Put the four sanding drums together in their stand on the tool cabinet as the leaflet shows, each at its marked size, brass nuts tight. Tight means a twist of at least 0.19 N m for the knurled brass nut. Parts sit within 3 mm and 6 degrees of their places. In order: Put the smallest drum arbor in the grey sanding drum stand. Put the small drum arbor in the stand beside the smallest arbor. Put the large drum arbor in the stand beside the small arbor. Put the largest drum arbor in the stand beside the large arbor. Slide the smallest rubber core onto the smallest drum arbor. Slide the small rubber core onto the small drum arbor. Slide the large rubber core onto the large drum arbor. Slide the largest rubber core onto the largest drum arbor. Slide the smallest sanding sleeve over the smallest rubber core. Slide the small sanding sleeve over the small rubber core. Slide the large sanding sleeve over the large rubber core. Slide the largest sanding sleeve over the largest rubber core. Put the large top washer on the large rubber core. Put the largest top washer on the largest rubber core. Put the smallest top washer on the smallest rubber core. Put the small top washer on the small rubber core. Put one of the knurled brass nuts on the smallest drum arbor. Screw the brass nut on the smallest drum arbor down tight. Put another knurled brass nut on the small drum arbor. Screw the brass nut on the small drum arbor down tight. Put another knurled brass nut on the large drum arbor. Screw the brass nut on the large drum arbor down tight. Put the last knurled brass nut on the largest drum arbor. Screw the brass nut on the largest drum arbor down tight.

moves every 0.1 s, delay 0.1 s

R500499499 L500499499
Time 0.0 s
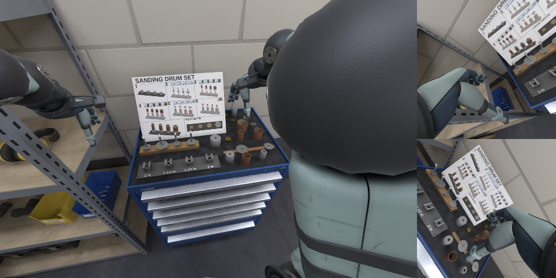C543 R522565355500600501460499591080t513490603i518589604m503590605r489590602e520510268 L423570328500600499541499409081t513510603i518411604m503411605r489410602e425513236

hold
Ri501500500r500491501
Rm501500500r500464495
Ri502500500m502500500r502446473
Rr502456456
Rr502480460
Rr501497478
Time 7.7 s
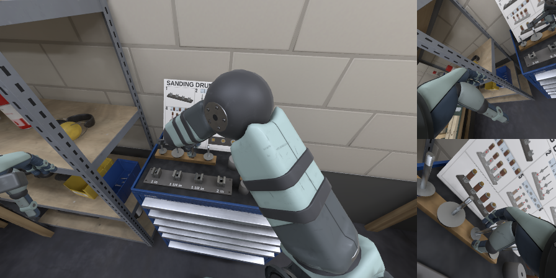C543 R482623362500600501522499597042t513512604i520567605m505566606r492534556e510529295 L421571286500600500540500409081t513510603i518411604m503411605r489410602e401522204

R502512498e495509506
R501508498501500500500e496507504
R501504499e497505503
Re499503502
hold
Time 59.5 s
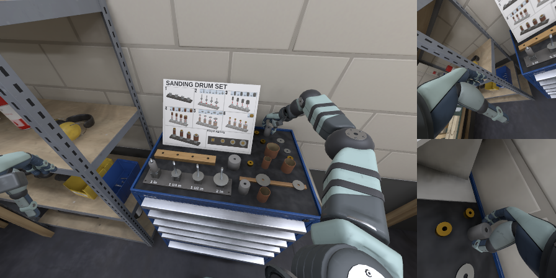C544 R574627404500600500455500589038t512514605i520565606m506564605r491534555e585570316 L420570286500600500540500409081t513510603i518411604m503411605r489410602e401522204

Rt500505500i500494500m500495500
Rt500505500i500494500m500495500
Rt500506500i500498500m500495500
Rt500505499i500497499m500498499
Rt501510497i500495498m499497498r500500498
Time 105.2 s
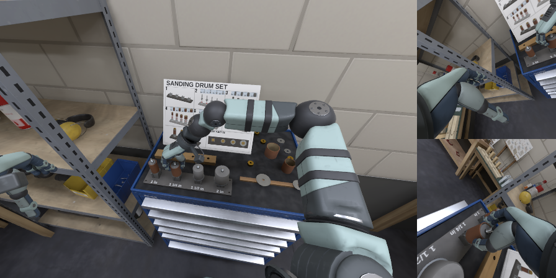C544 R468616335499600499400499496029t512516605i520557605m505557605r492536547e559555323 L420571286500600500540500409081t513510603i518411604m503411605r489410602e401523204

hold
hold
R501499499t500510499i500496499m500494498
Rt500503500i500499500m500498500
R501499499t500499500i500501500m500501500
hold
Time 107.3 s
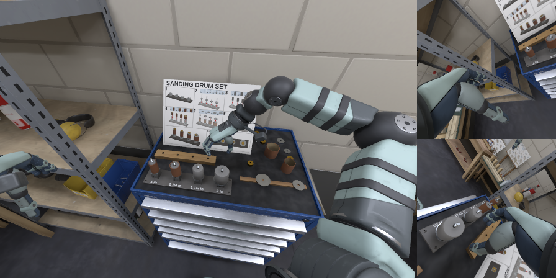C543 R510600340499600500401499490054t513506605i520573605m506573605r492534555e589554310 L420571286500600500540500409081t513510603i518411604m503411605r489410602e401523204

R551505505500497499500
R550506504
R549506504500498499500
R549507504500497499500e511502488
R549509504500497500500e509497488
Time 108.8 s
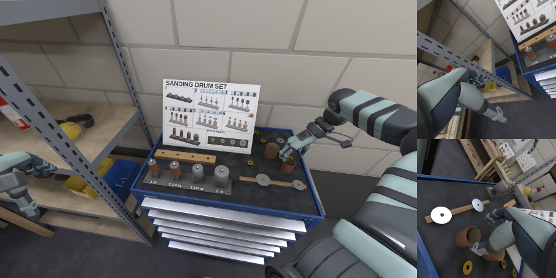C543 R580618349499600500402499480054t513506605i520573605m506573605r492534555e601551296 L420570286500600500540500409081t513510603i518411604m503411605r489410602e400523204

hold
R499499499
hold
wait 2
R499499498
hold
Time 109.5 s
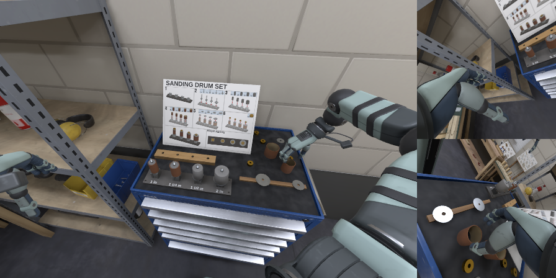C543 R580618349500600500402500480054t513506605i520573605m506573605r492534555e601551297 L420570286500600500540500409081t513510603i518411604m503411605r489410602e400523204

hold
R499499499
hold
R500503499
R501509499
R501515499
R500517499
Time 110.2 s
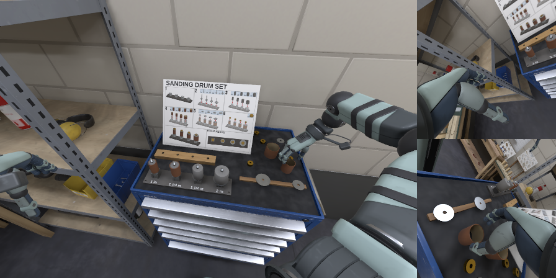C543 R580622350500600500402500480054t513506605i520573605m506573605r492534555e601553297 L420570286500600500540500409081t513510603i518411604m503411605r489410602e400522204

R500515498
R499511498
R499507498
hold
hold
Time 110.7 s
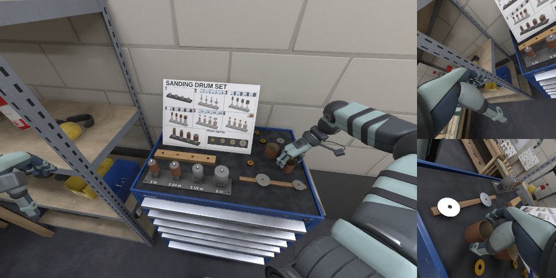C543 R580628350500600500402500480054t513506605i520573605m506573605r492534555e602556297 L420570286500600500540500409081t513510603i518411604m503411605r489410602e400523204

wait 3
R499498498
hold
R499499498
hold
hold
Rt500502500i500498500m500498500
Rt500505500i500495500m500495500
Ri500495500
Rt500504500i500495500m500495500
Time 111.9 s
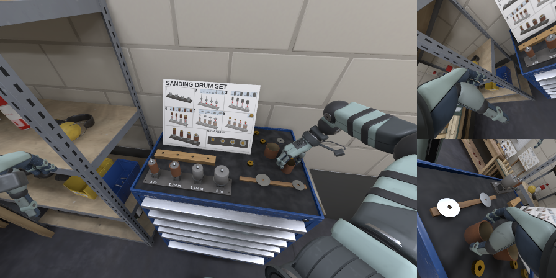C543 R580628350500600500402500480051t513507605i520571605m506571605r492534555e603556297 L420570286500600500540500409081t513510603i518411604m503411605r489410602e400523204

Rt500504500i500495500m500495500
Rt500504500i500495500m500495500
Rt500504500i500495500m500495500
Rt499500500i500495500m500495500
Rt500502500i500499500m500499500
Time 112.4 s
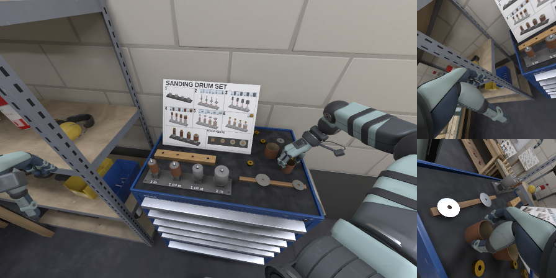C543 R580628350500600500402500480039t513512605i520564605m506564606r492534555e603556297 L420570286500600500540500409081t513510603i518411604m503411605r489410602e400523204

Rt500507499i500499500m500498499r500500499
Rt501513498i499498499m500497498r500500497
Rt501513498i499496499m500495498
R499498499t501512498i499493499m500493498
R497491498500499500500r500500498
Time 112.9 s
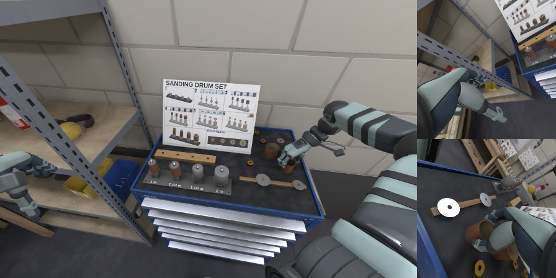C543 R580628350500600500402500480036t513514604i520563605m506564605r492534553e603556297 L420570286500600500540500409081t513510603i518411604m503411605r489410602e400523204

R494484497r500500498
R485480496500499500500r500500498
R475479494500498500500
R465477492500497500500r500500498
R459477491500497500500
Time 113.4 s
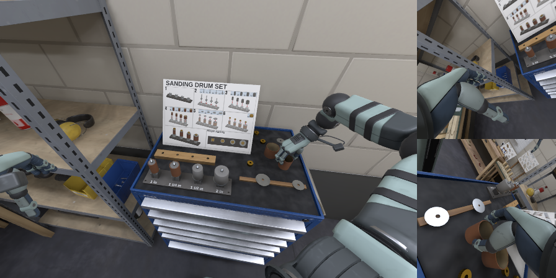C543 R574620348500600500403500478035t513514604i520562605m506563605r492534550e602553296 L420570286500600500540500409081t513510603i518411604m503411605r489410602e400523204

R456477491500496500500
R454478491500496500500m499494499r500501498
R453479490500496501500
R453480490500496501500
R453481490500496500500
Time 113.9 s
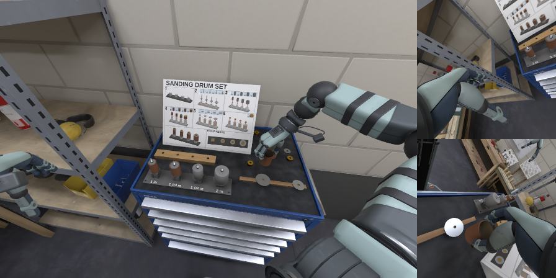C543 R550608344500600500404500471035t513514604i520562605m505563605r492535548e601549296 L420570286500600500540500409081t513510603i518411604m503411605r489410602e401522204

R453481490500496500500r500501499
R453482491500496501500
R452483491500496501500
R452484490500496501500e478492514
R452484490501496501500e476492515
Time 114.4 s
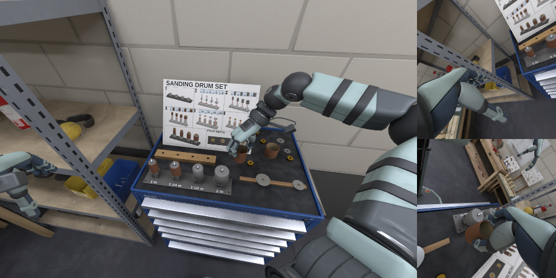C543 R521597338501600500407501462035t513514604i520562605m505562605r492536546e589541303 L420570286500600500540500409081t513510603i518411604m503411605r489410602e401523204

R452486491501496501500e473491514
R453488491500496501500e470491514
R458491491e472494512
R464494492500498500500e475495510
R474500494
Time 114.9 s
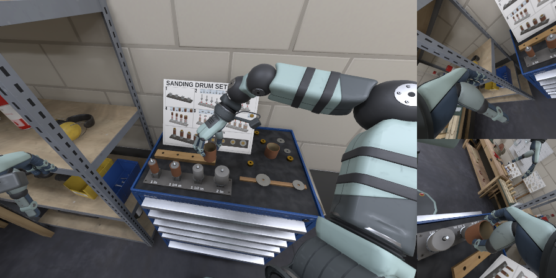C543 R498592334500600500410500457035t513514604i520562605m505562605r492536546e577537308 L420571286500600500540500409081t513510603i518411604m503411605r489410602e401522204

R483505496500499501500
R492504498
hold
hold
hold
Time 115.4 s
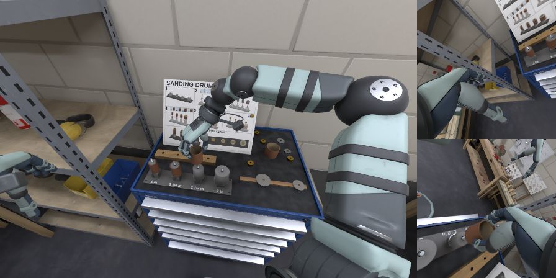C544 R489593332500600500411500455035t513514604i520562605m505562605r492536546e570537311 L420570286500600500540500409081t513510603i518411604m503411605r489410602e401522204

hold
hold
R501500499
hold
R501500499
Rt499511498m501495499
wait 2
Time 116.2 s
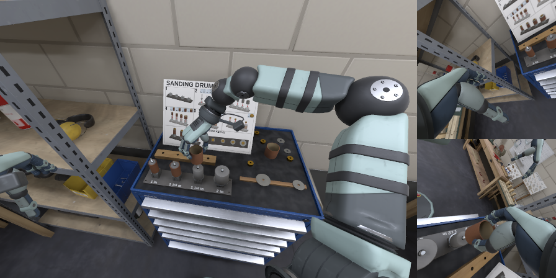C543 R489593332500600500411500455035t513514604i520562605m505563605r492536546e571537311 L420570286500600500540500409081t513510603i518411604m503411605r489410602e401522204

R501507499
R501514500
R501518500t502511498
R501517500499500500500
R501514499
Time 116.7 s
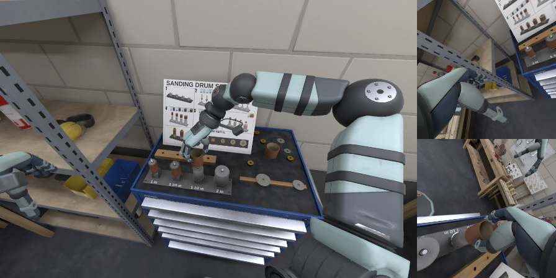C543 R489599332500600499411500455035t512514604i520562605m506563605r492536546e571540313 L420570286500600500540500409081t513510603i518411604m503411605r489410602e401522204

R501511499
R501510499
R501510498
R500513498
R500517499
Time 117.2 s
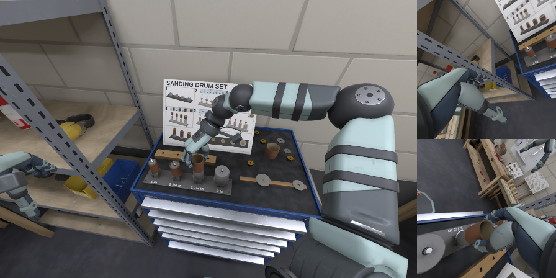C543 R490605332500600499411499455035t512514604i520562605m506563605r492536546e571542314 L420570286500600500540500409081t513510603i518411604m503411605r489410602e401523204

R501519499
R501520499
R500517499
R500512499
hold
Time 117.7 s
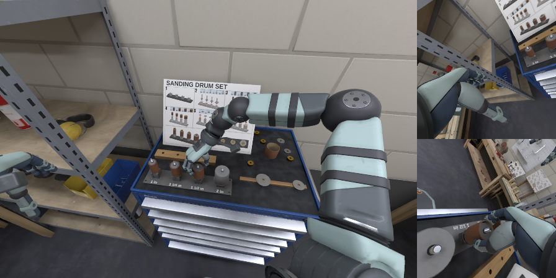C544 R489616332500600499411499455036t512514604i520562605m506563605r492536546e570546316 L420570286500600500540500409081t513510603i518411604m503411605r489410602e401522204

R501501498t502512499m499494498
hold
hold
R500500499t502509499i500496499m500496499
R500499499t500503500i500499500m500499500
Rt499500500i500501500m500501500
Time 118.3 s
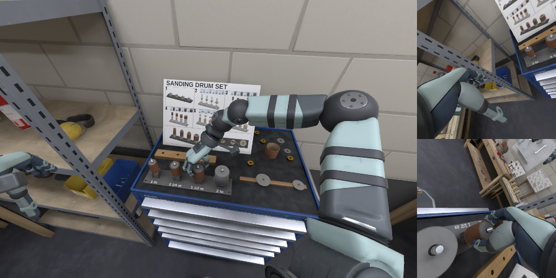C543 R489616332500600499411499455037t513513605i520563605m505563605r492536546e570546316 L420571286500600500540500409081t513510603i518411604m503411605r489410602e401522204

Rt500499500
Ri500501500m500501500
R501498499t500499500i500501500m500501500
R501491499t500497500i500503500m500503500
R501482500t500493500i500507500m500507500r500499503e501496498
R504473501501501500500t500491500i500510500m500510500r500498505
R510469503t500490500i500512500m500511500r500498507
